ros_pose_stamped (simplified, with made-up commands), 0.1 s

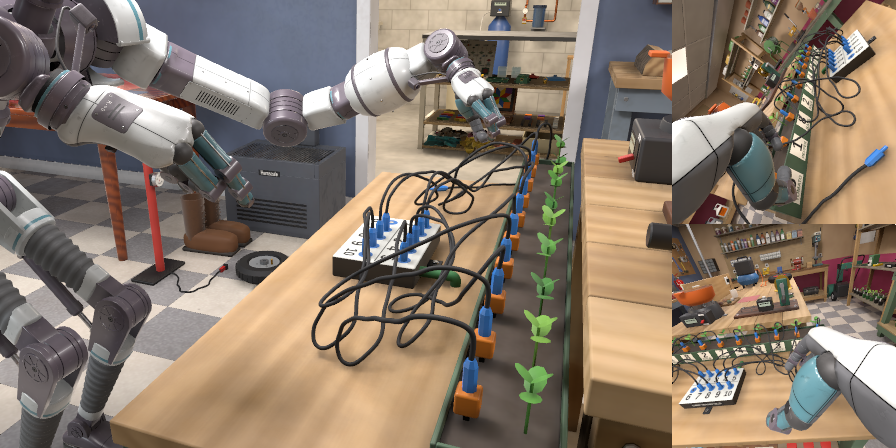R 702 -296 196, 17 62 -76, 97 -25 1, 50, tips 21 9 154, 21 106 155, 9 55 93. L 934 411 113, 45 -9 -89, -43 85 -31, 16, tips 24 -33 134, 25 -84 135, 9 -54 93. Base. Camera 1084 -857 409, -35 86 -37, 93 37 0
right_pose: {position: {x: 0.7020, y: -0.2961, z: 0.1962}, orientation: {x: -0.742, y: -0.576, z: -0.275, w: 0.207}}
right_gripper: {position: 0.0504}
right_thumb: {thumb_x: 0.0214, thumb_y: 0.0094, thumb_z: 0.1536}
right_index: {index_x: 0.0214, index_y: 0.1060, index_z: 0.1548}
right_middle: {middle_x: 0.0086, middle_y: 0.0545, middle_z: 0.0929}
left_pose: {position: {x: 0.9343, y: 0.4109, z: 0.1130}, orientation: {x: -0.254, y: 0.937, z: -0.105, w: 0.214}}
left_gripper: {position: 0.0157}
left_thumb: {thumb_x: 0.0241, thumb_y: -0.0330, thumb_z: 0.1336}
left_index: {index_x: 0.0255, index_y: -0.0838, index_z: 0.1350}
left_middle: {middle_x: 0.0086, middle_y: -0.0543, middle_z: 0.0927}
base: {forward: 0.0000, left: 0.0000, turn_left: 0.000}

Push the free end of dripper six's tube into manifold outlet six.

right_pose: {position: {x: 0.7021, y: -0.2963, z: 0.1960}, orientation: {x: -0.742, y: -0.576, z: -0.275, w: 0.207}}
right_gripper: {position: 0.0500}
right_thumb: {thumb_x: 0.0219, thumb_y: 0.0090, thumb_z: 0.1532}
right_middle: {middle_x: 0.0086, middle_y: 0.0546, middle_z: 0.0923}
left_pose: {position: {x: 0.9223, y: 0.4086, z: 0.1035}, orientation: {x: -0.280, y: 0.944, z: -0.111, w: 0.135}}
left_gripper: {position: 0.0163}
left_thumb: {thumb_x: 0.0240, thumb_y: -0.0321, thumb_z: 0.1333}
left_index: {index_x: 0.0249, index_y: -0.0846, index_z: 0.1350}
left_middle: {middle_x: 0.0086, middle_y: -0.0543, middle_z: 0.0928}
